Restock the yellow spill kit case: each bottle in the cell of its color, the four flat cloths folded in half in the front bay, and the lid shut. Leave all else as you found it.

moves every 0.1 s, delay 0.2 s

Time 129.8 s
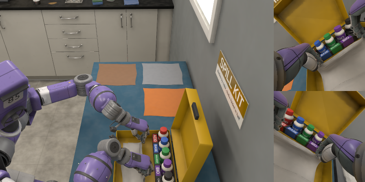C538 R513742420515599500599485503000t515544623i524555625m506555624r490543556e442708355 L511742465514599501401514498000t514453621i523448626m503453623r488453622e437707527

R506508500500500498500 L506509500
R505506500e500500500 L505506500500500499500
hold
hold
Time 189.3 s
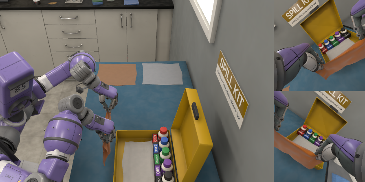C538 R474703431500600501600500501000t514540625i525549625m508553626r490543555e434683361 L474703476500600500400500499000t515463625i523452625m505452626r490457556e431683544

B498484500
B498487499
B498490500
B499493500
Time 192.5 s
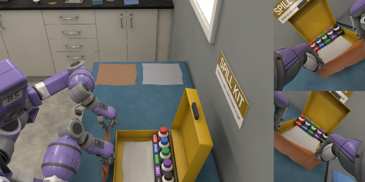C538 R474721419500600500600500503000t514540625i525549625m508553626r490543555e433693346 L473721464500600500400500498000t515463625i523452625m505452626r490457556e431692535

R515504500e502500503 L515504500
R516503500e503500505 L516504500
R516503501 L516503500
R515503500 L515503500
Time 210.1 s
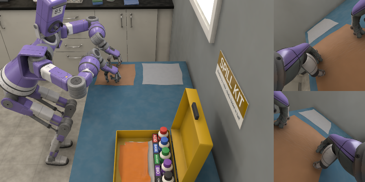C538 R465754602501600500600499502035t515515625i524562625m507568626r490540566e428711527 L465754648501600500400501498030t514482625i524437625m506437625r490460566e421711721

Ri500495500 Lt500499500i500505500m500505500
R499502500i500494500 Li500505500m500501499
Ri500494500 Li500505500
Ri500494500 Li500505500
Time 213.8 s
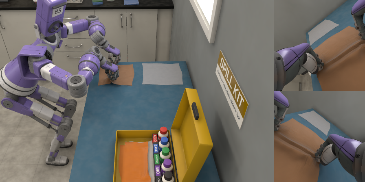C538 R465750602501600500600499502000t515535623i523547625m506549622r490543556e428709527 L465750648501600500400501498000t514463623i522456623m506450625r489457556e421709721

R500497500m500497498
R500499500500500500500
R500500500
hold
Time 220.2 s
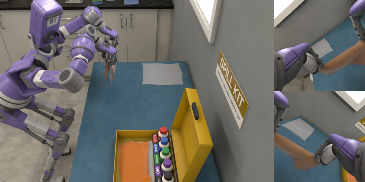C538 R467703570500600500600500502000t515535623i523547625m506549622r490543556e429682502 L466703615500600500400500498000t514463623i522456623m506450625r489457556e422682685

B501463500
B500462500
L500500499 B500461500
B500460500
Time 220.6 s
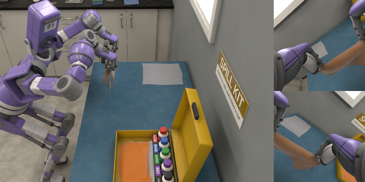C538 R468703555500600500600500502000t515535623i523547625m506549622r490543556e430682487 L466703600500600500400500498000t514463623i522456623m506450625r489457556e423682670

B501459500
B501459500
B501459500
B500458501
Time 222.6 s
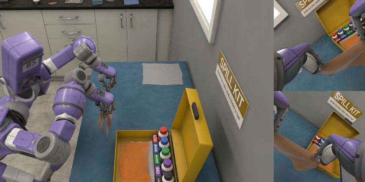C538 R471703470500600500600500503000t515535623i523547625m506549622r490543556e433682402 L470703515500600500400500498000t514463623i522456623m506450625r489457556e426682585

B500465500
B500467500
B501468500
B501469501
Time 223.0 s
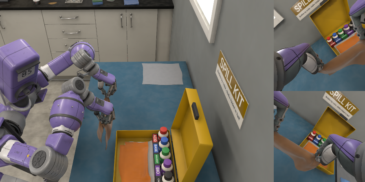C538 R471703455500600500600500503000t515535623i523547625m506549622r490543556e434682387 L470703500500600500400500498000t514463623i522456623m506450625r489457556e427682570

B501471501
B500473500
B500475500
B500476500
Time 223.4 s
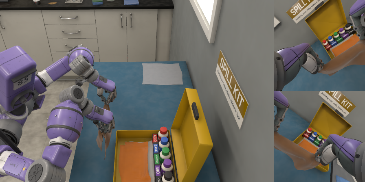C538 R472703443500600500600500503000t515535623i523547625m506549622r490543556e435682374 L471703488500600500400500498000t514463623i522456623m506450625r489457556e427682557

B500478500
B500481500
B501482500
B501484500
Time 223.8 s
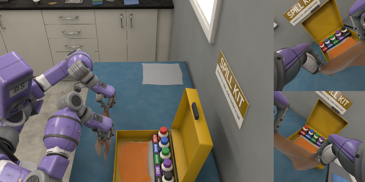C538 R473703434500600500600500503000t515535623i523547625m506549622r490543556e435682364 L471703478500600500400500498000t514463623i522456623m506450625r489457556e428682547

B500486500
B500488500
B500490500
B500492500
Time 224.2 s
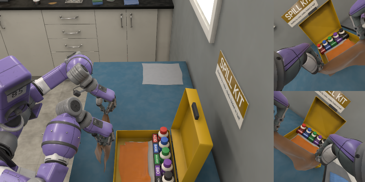C538 R473703427500600500600500503000t515535623i523547625m506549622r490543556e436682358 L472703472500600500400500498000t514463623i522456623m506450625r489457556e428682540

B500494500
B500496500
hold
hold
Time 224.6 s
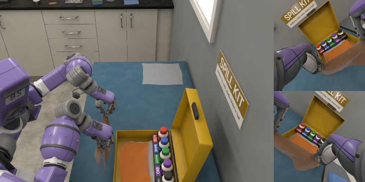C538 R473703424500600500600500503000t515535623i523547625m506549622r490543556e436682354 L472703469500600500400500498000t514463623i522456623m506450625r489457556e428682537

hold
hold
hold
hold
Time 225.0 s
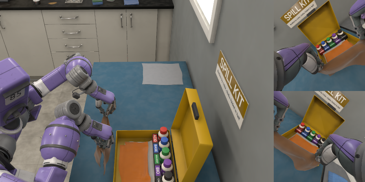C538 R473703424500600500600500503000t515535623i523547625m506549622r490543556e436682354 L472703469500600500400500498000t514463623i522456623m506450625r489457556e428682537

hold
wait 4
R500502499 L500502499
R500505498 L500505498
R500509497 L499509497
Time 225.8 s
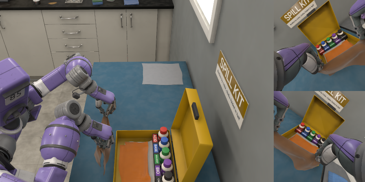C538 R473703424500600500600500503000t515535623i523547625m506549622r490543556e436682354 L472703469500600500400500498000t514463623i522456623m506450625r489457556e428682537

R499512497 L499512497
R499514496 L500514497
R499514496 L500515496
R499515496 L499515495
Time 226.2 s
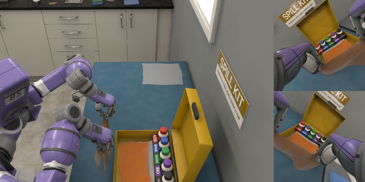C538 R473707423500600500600500503000t515535623i523547625m506549622r490543556e435684352 L472707468500600500400500498000t514463623i522456623m506450625r489457556e429684537

R499516496 L499515495
R500515495 L500515496
R501514495 L501514496
R503513497 L503513496
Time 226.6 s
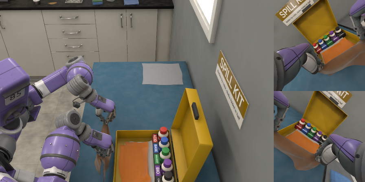C538 R472713421500600500600500503000t515535623i523547625m506549622r490543556e435687350 L471713466500600500400500498000t514463623i522456623m506450625r489457556e430686536

R505511498 L505511497
R508509498 L508509498
R511507498 L511507499
R513505499 L513506500
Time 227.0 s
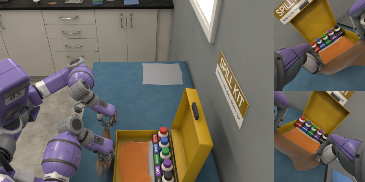C538 R474718420500600500600500503000t515535623i523547625m506549622r490543556e434690348 L473718464500600500400500498000t514463623i522456623m506450625r489457556e431689536

R515504500 L515504501
R516504500e502499503 L516503501
R516504500 L516504500
R515503501 L515504500
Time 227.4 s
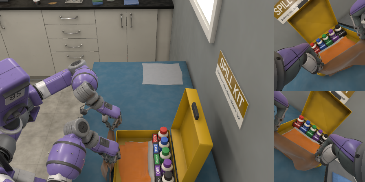C538 R480720420500600500600500503000t515535623i523547625m506549622r490543556e435692348 L479720465500600500400500498000t514463623i522456623m506450625r489457556e432691535

R515503501 L515503500
R515504501 L515504500
R515505500 L515505500
R514506500500500499500 L515506500500500499500
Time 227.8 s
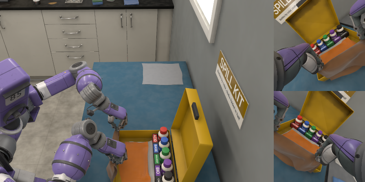C538 R486721420500600500600500503000t515535623i523547625m506549622r490543556e436693350 L485721465500600500400500498000t514463623i522456623m506450625r489457556e433692533

R514507500500500498500 L514506501500500498500
R514508500500500497500 L513507500500500497500
R513508500 L513508500500500497500
R513508500500500497500 L512509500500500497500
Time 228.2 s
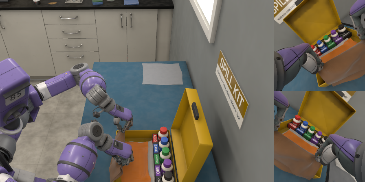C538 R492724420501600500600499503000t515535623i523547625m506549622r490543556e437694351 L491724465502600500400502498000t514463623i522456623m506450625r489457556e435694532

R513509500500501497500 L513509501500500497500
R512509500500500497500 L513509501500500497500
R512509500500500497500 L512510500500500497500
R513509500500500497500 L512510500500500497500
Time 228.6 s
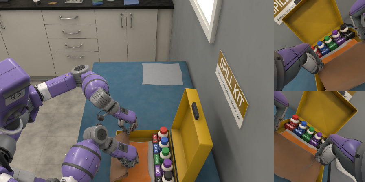C538 R497728420505600500600495502000t515535623i523547625m506549622r490543556e438697352 L496727465506600500400506498000t514463623i522456623m506450625r489457556e435696531

R513510500500500497500 L513509500500500497500
R512510500500500497500 L513510500
R511510500500500497500e500503500 L512510500500500498500
R512510501501500497500 L511511500500500497500
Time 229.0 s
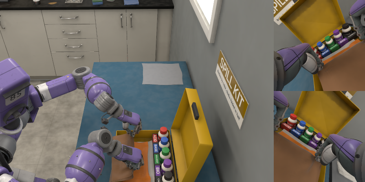C538 R503731420509600500600491503000t515535623i523547625m506549622r490543556e439699353 L502731465509600500400509498000t514463623i522456623m506450625r489457556e436698530

R512511501 L511510500500500497500
R511512500500500498500 L511512500500500498500
R511511500500500497500 L512511500500500498500
R511511500500500497500 L511511501500500497500
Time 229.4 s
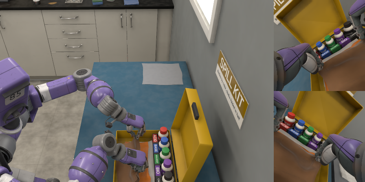C538 R508736420512599500599488502000t515535623i523547625m506549622r490543556e440701354 L507736465512599500401512498000t514463623i522456623m506450625r489457556e437701529

R511511500500500498500 L510510501
R510510500500500498500 L510510500500500498500
R509509500500500498500 L509509500500500498500
R506508500 L507508500500500498500
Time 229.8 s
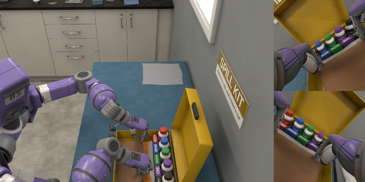C538 R512740421515599500599485502000t515535623i523547625m506549622r490543556e440704355 L511740465515599500401515498000t514463623i522456623m506450625r489457556e438703528

R505505500500500499500 L505506500
R503502500
hold
hold
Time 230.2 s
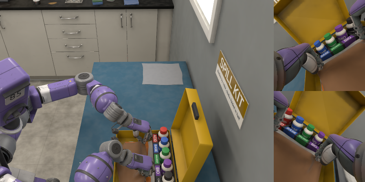C538 R515743420517599500598483502000t515535623i523547625m506549622r490543556e441706356 L514743465517598500402517498000t514463623i522456623m506450625r489457556e438705527

hold
Rt502514495i498492496m499499499r500499501 Lt502486495i499505498m500507496r501500501
Rt501505499i500502500m500506502r500498504 Lt502496498i501494501m500498498r501501504
Rt500495501i501514501m500515503r500497509 Lt501506501i502482502m500487500r501503507
Rt500491501i501517501m500516503r500499507 Lt500511502m500484500r500501506
Rt500489502i500517501m500512502r500499506 Li500483501m500485502r500501506
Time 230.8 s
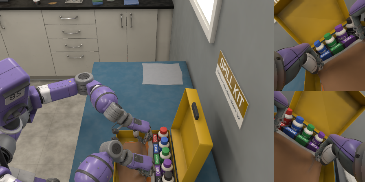C538 R515743421517598500598483502000t515536623i524548625m506551622r490542557e441706356 L514743465517598500402517498000t515462622i523455624m507449625r490457557e438705527

Ri500510500r500500503 Li500489500m500493501r500500505
Rt500498500i500504499 Lr500501503
hold
hold
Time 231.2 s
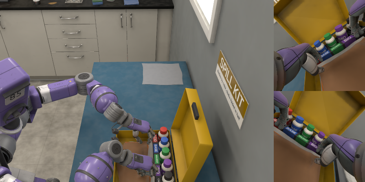C538 R515743421517598500598483502025t515527624i524566626m506566625r490540565e441706356 L514743465517598500402517498023t515472624i524436626m506433625r490460565e438705527

hold
Ri500500501
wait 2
R500497500 L500497500
R500493500 L500493500
R499488499500500501500 L499488500500500501500
R498485499500500502500t500496501i500503500m500503500 L499485500500500502500t500502500i500498500m500498500
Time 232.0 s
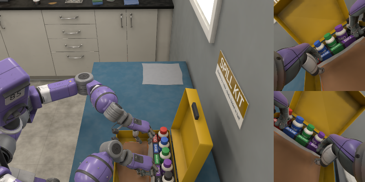C538 R515743421517599500598483502025t515527624i524567626m506567625r490541566e441706356 L514743465517598500402517498025t515473624i524433626m506433625r490460566e438705527

R498483499500500503500t500491501i500508500m500509500 L498483500500500503500t500508500i500492500m500492500
R497481499500500503500t500486501i500513500m500514500e501486502 L497481500500500504500t500513500i500487500m500487500
R497480499500500504500t500487500i500513500m500513500 L497480500500500504500t500514500i500486500m500486500
R496480499500500505500 L497480500500500504500m500491500
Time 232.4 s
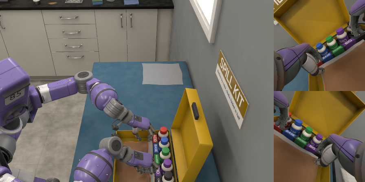C538 R514737420515599500599485502031t515524625i524570626m506570625r490541566e441703356 L513737465515599500401515498029t515475624i524431626m506431625r490460566e438702527

R496480500500500506500 L496480500500500505500
R495481500500500506500 L495480500500500506500
R495483500500500505500 L495482500500500506500
R496484500500500505500 L496484500500500505500
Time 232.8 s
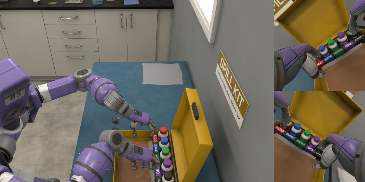C538 R513729420508600500600492502056t515512625i524583626m506583625r490541566e442698358 L512729465509600500400509498056t515489624i524417626m506417625r490460566e439698525

R497487500500500504500 L497488500500500504500
R498491500500500503500 L498491500500500503500
R499495500
L499499500
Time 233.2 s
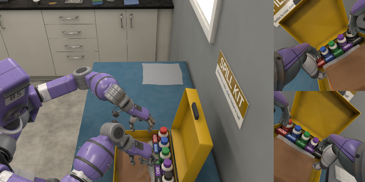C538 R511723420501600500600499502057t515511625i524583626m506583625r490541566e442694360 L510722465502600500400502498057t515489624i524417626m506417625r490460566e439693523

hold
hold
hold
B500501500
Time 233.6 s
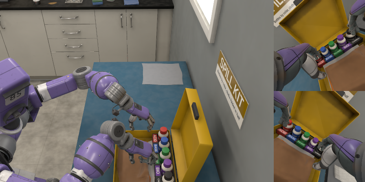C538 R510721420500600500600500502057t515511625i524583626m506583625r490541566e442694360 L509721465500600500400500498057t515489624i524417626m506417625r490460566e439693523

B500503500
B501505500
B501507500
B501509500
B501511500
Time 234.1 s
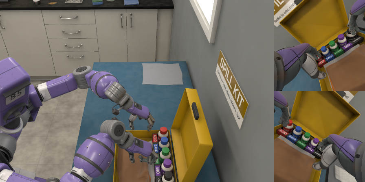C538 R510721421500600500600500502057t515511625i524583626m506583625r490541566e442694361 L509721467500600500400500498057t515489624i524417626m506417625r490460566e439693524

B501513500
B502516500
B502518500
B502520499
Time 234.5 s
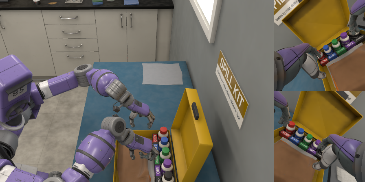C538 R511721426500600500600500502057t515511625i524583626m506583625r490541566e443694365 L510721471500600500400500498057t515489624i524417626m506417625r490460566e440693528

R500500501 B502521499
B502523500
B502525500
B503527500
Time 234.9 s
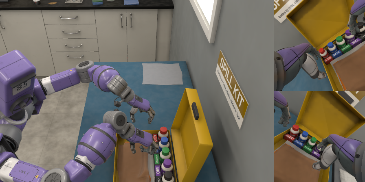C538 R511721434500600500600500502057t515511625i524583626m506583625r490541566e443694373 L510721479500600500400500498057t515489624i524417626m506417625r490460566e441693536

B503528500
B503530500
B503531499
B504533499
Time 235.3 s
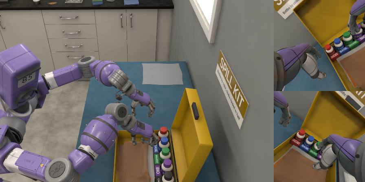C538 R512721445500600500600500502057t515511625i524583626m506583625r490541566e444694384 L511721491500600500400500498057t515489624i524417626m506417625r490460566e441693547

B504535500
B504536500
B503537500
B504538499
